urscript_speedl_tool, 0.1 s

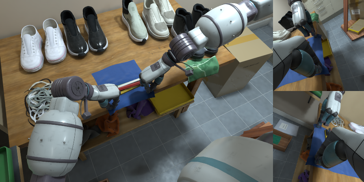R 69 713 490, -4 100 -1, -97 -4 -22, 0, tips 18 49 154, 25 63 154, 9 56 79. L -98 715 401, 4 100 3, -80 5 -60, 0, tips 19 -52 152, 25 -66 155, 9 -56 79. Base. Camera 1495, 1 83 56, 100 -1 0

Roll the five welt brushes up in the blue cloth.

speedl(in_tool([0.000, 0.000, 0.000, 0.00, 0.00, 0.00]), a=5) # right
rq_move(255) # right
set_thumb([0.000, 0.000, 0.000]) # right
set_index([0.000, 0.000, 0.000]) # right
set_middle([0.000, 0.000, 0.000]) # right
speedl(in_tool([0.000, 0.000, 0.000, 0.00, 0.00, 0.00]), a=5) # left
rq_move(255) # left
set_thumb([0.000, 0.000, 0.000]) # left
set_index([0.000, 0.000, 0.000]) # left
set_middle([0.000, 0.000, 0.000]) # left
set_base([0.000, 0.000, 0.00])
